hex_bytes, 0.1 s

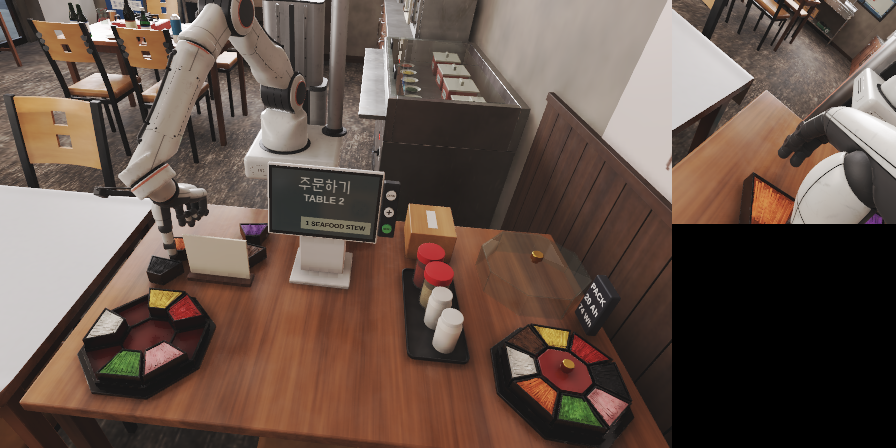R -380 670 822, -1 100 0, -2 0 100, 104, tips 22 3 177, 34 129 178, 9 128 178, -14 57 94, -30 55 85. Base. Camera 719, 3 60 80, 100 -5 0

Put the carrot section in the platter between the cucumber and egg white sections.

80280D82C8008008003D1800800800800800800800800800800800800800800800800800800
